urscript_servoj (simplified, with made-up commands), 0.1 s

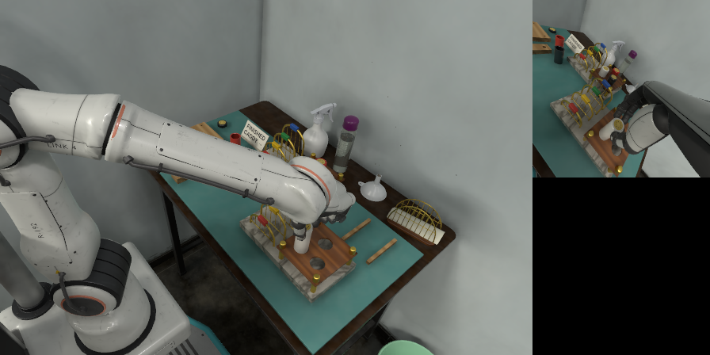R joints 38 -10 124 27 60 -94, 480 -158 171, 2 4 -100, 95 29 3, 28, tips 21 40 177, 34 91 179, 9 89 178, -15 61 80, -31 59 72. Torso joints 362. Base. Camera 44 -465 808, 51 52 -69, 75 -66 5
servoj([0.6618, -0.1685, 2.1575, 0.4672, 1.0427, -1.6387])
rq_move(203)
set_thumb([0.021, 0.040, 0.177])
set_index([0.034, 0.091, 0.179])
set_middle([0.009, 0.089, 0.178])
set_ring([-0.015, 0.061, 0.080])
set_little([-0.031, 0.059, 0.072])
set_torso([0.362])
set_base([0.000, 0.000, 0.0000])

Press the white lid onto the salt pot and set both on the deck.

servoj([0.6637, -0.1558, 2.1725, 0.4905, 1.0196, -1.6577])
rq_move(231)
set_thumb([0.022, 0.056, 0.173])
set_index([0.033, 0.082, 0.176])
set_middle([0.009, 0.082, 0.175])
set_ring([-0.015, 0.061, 0.079])
set_little([-0.030, 0.059, 0.073])
set_base([0.000, 0.000, 0.0001])
